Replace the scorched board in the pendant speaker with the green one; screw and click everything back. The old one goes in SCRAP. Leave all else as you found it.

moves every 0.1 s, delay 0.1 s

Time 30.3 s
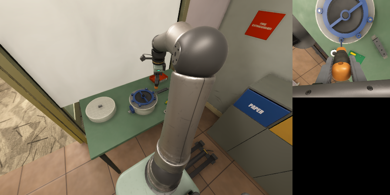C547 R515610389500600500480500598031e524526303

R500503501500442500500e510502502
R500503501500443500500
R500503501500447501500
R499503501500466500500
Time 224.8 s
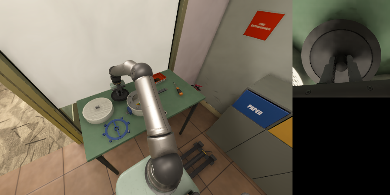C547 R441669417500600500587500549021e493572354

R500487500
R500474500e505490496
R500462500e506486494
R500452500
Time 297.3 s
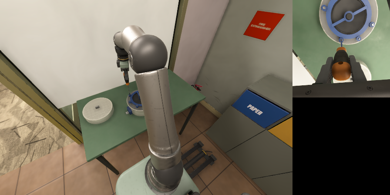C547 R466610399500600500502500400031e499533317

R500502500500560500500
R500502501500556500500
R500502500500536500500
hold
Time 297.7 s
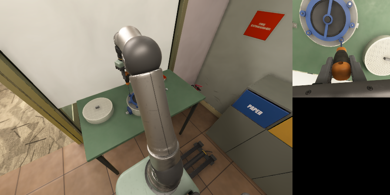C547 R466610399500600500426500433031e494533315

R500502500500503500500
hold
R500501501500497500500e503500502
R500496500500476500500e507499502
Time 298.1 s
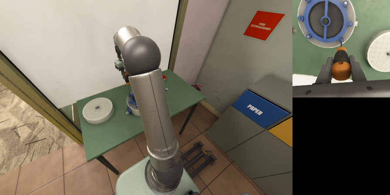C547 R466610399500600500425500434031e494533315

R500491500500454500500e509498502
R499493500500444500500
R499499500500442500500
R500502500500441500500
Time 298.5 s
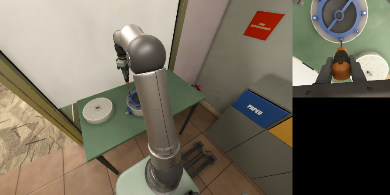C547 R466608399500600500484500401031e498533316

R500502499500441500500
R500502499500441500500
R500501499500441500500
R500500499500441500500
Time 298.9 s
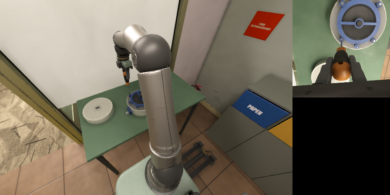C547 R466609399500600500575500434031e502533317

R500500500500441500500
R501500500500441500500
R501500500500441500500e511501505
R500500499500442500500
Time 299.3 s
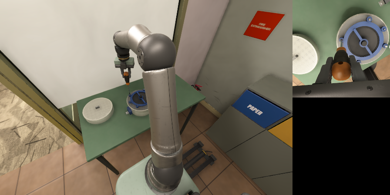C547 R466609398500600500600500507031e504533318

R501500500500442500500
R501500500500441500500
R500500500500441500500
R500499501500441499500
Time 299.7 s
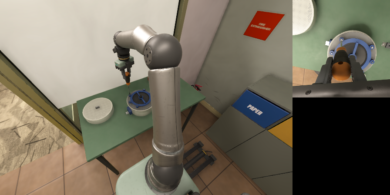C547 R466609398500600500548501588031e510534321

R500499500500441499500
R500500500500441500500e513504507
R501501501500441501500
R501503501500442500500
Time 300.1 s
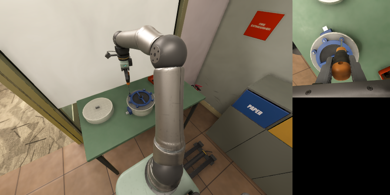C547 R466609399500600500472500596031e513535323

R500506500500449500500
R500504500500491500500
R500502500500535500500
R499502499500556500500
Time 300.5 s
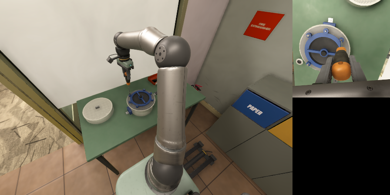C547 R466610399500600500446500584031e515536325

R499502499500560500500
R500502500500560500500
R499502500500560500500
R499502500500561500500
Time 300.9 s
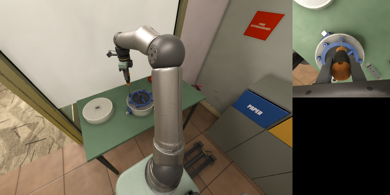C547 R466610399500600500521500598031e511535322

R500502500500561500500
R500502500500561501500e494499497
R500502500500560500500
R499502500500560500500
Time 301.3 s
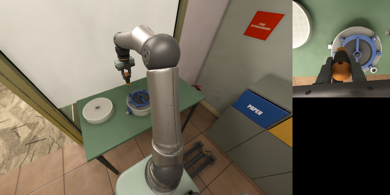C547 R466610398500600500594500534031e507533320

R499502500500560500500
R499502501500561500500
R499502501500561500500
R500502501500560500500
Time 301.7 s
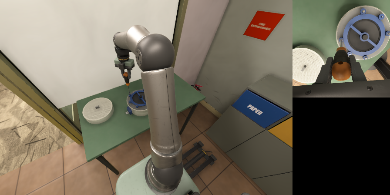C547 R466610399500600500591500458031e503533318

R500502501500560501500
R500502501500561500500
R500502500500561500500
R500502500500560500500
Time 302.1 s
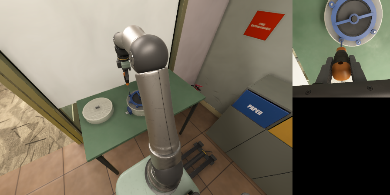C547 R466610399500600500524500403031e499533317

R500502501500560500500
R500502501500561500500e494500499
R500502500500557500500
R500502500500536500500
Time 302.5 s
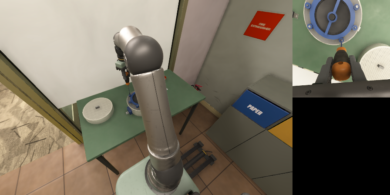C547 R466610399500600500432500426031e495533315

hold
R500502500500503500500
hold
R500501500500497501500
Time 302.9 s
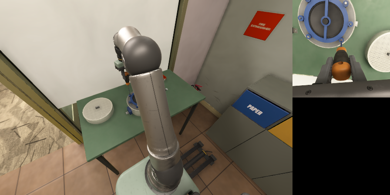C547 R466610399500600500425500434031e495533315

R500496500500476500500
R500491500500454500500
R500493500500444500500
R500499500500442500500
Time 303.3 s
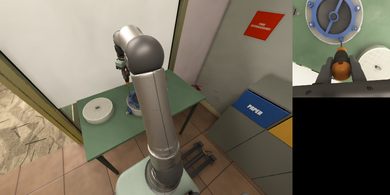C547 R466608399500600500473500404031e497533316

R499502500500441500500
R500502499500441500500
R500502499500441500500
R500501500500441500500
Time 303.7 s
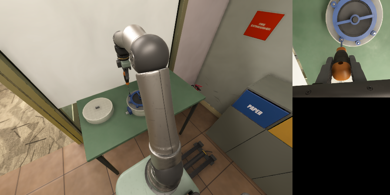C547 R466609399500600500558500419031e501533317

R500500500500441500500
R500500499500441500500
R500500499500441500500e511501505
R501500500500441500500
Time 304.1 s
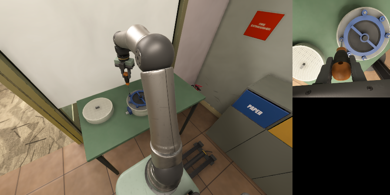C547 R466609398500600500599500484031e503533318

R501500500500441500500
R500500500500441499500
R500500500500441499500
R501500500500441500500
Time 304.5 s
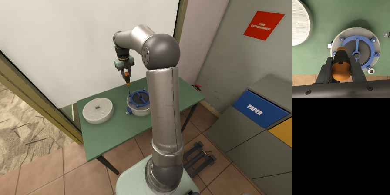C547 R466609398500600500566500575031e508534320

R501499500500441500500
R500499500500442500500
R500500501500442500500e513504507
R500501501500441500500
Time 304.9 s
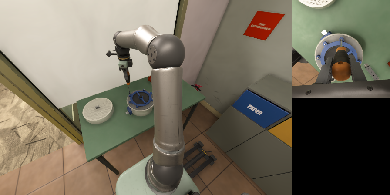C547 R466609399500600500483500599031e513535323

R500503501500441500500
R499506500500449500500
R500505500500491500500
R500502500500535501500
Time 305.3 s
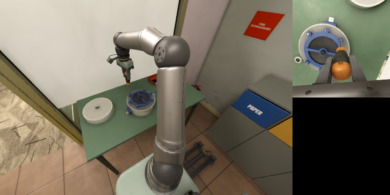C547 R466610399500600500432500573031e516536325

R500502499500555500500
R499502499500560500500
R499502500500561500500
R499502500500561500500
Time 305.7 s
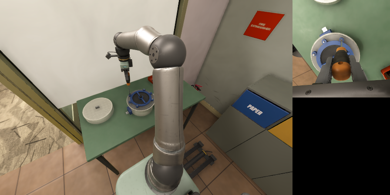C547 R466610399500600500510500599031e511534322

R500502500500560500500
R500502500500560501500
R500502500500561500500e493499497
R499502500500561500500
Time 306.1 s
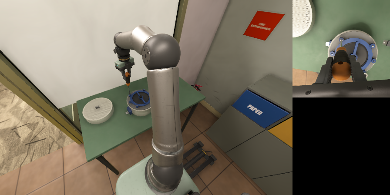C547 R466610399500600500577500563031e508534320

R499502500500560500500
R499502500500560500500
R499502501500560500500
R500502501500560501500
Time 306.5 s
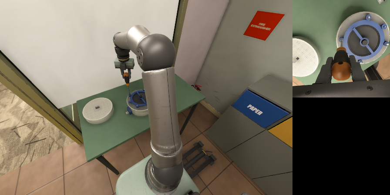C547 R466610398500600500598500479031e504533319

R500502501500561501500
R499502500500561500500
R499502501500561500500
R500502501500560500500
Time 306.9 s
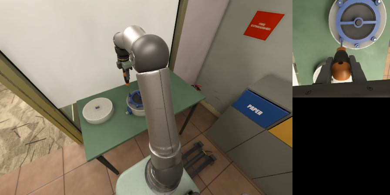C547 R466610399500600500534500406031e499533317

R500502501500560501500
R500502500500561500500
R500502500500561500500e494500498
R500502500500556500500
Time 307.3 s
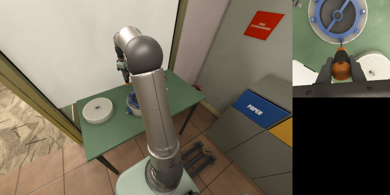C547 R466610399500600500458500409031e496533316

R500502500500535501500
R500502500500513500500
hold
hold
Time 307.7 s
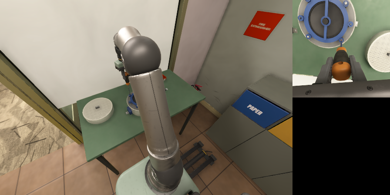C547 R466611399500600500425500434031e494533315

R500492500
R500484499500497500500
R503484494500477500500
R507491488500456500500
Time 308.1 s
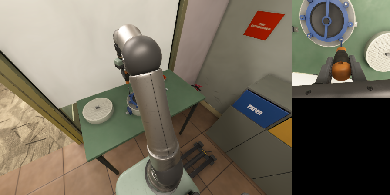C547 R466606398500600500429500429031e495533314

R512495480500446500500
R516497471500444500500
R519498465500444500500
R520498464500444500500
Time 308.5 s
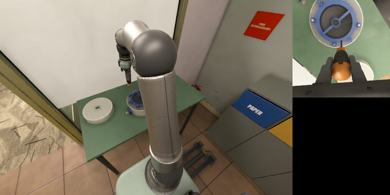C547 R472605388500600500503500400031e502528307

R519498465499444500500
R518499468499443500500
R514499476500443500500
R509499484500444499500
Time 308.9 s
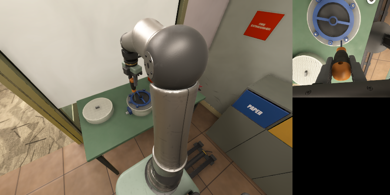C547 R480604374499600500577501437031e509523292

R504500492500444499500
R502500497500443500500
R501500500500443500500
R500501500500444499500
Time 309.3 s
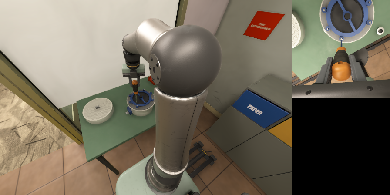C547 R482604370499600500598501517031e511522288

R500501500500444499500
R501501500500444500500
R501502501500444500500
R500502501500443500500
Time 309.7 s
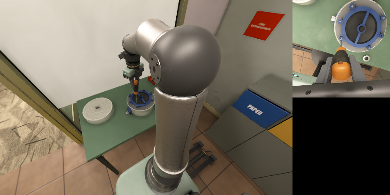C547 R482605370500600500552500586031e511522288

R500502500500443500500
R500502500500444500500
R500503501500444499500
R500504501501443500500
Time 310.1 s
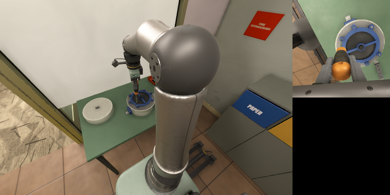C547 R482606371500600500459500591031e511522289

R500505500500443500500
R500505500500444500500
R500505501500444500500
R500504500500447500500
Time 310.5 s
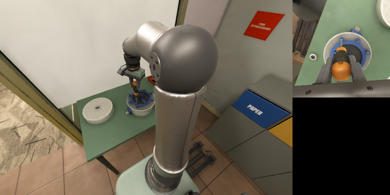C547 R482608371500600500408500539031e512522290

R500505500500467500500
R500506500500493500500
R500504500500523500500
R500503500500546500500
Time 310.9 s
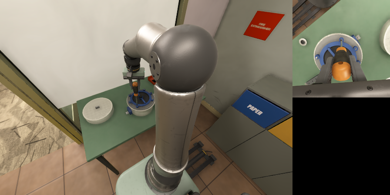C547 R482610371500600500400500507031e511522290

R500503500500555500500
R500503499500557500500
R500503499500558500500
R500503500500559500500
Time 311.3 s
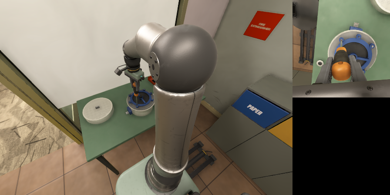C547 R482610371500600500445500583031e511522290

R500503500500558500500
R500503500500558500500
R500503500500558500500
R499503500500558500500
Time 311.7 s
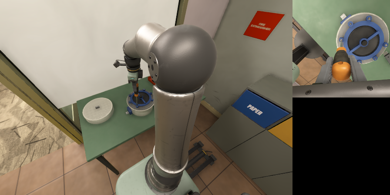C547 R482610371500600500517500599031e511522290

R499503500500558500500
R499503500500558500500
R500503500500558501500
R500503500500558501500
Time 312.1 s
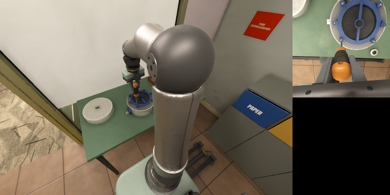C547 R482610371500600500586500551031e510522290

R499503500500558500500
R499503500500558500500
R499503501500558501500
R500503501500558501500
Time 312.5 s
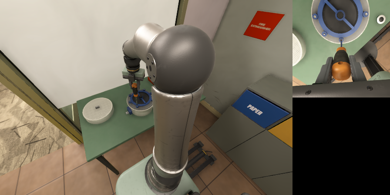C547 R482610371500600500595500468031e510522289

R499503501500558500500
R499503500500558500500
R500503501500558501500
R500502501500559501500
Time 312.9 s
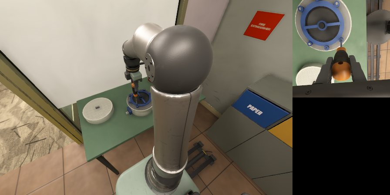C547 R482610371500600500527500404031e509522290

R500503501500558500500
R500503500500558500500
R500503500500558500500
R500503500500554500500
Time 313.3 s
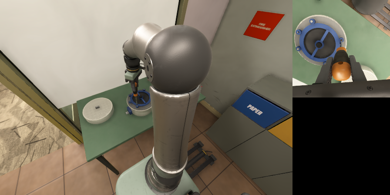C547 R482610371500600500453500412031e509522290

R500503500500534500500
R500503500500513500500
hold
hold
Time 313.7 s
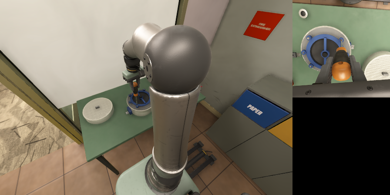C547 R482610371500600500422500438031e509522290

R500496500500476500500
R500491500500451500500
R500493500500442500500
R499499500500441500500
